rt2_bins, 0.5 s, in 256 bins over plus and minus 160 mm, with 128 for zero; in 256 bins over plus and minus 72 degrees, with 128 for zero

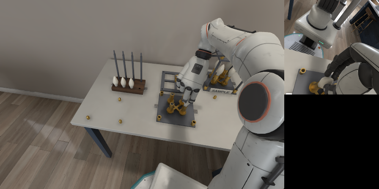R 484 161 995, 9 0 -100, -99 10 -9, 18, tips 21 47 176, 35 85 178, 9 87 178, -14 61 80, -31 60 72. Base. Head 27 49. Camera 11 191 1487, 58 29 -76, 45 -89 0

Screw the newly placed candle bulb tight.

0 128 129 128 128 128 232 205 129 125 128 127 133 128 128 130 128 128 125 136 128 125 136 128 128 128 128 128
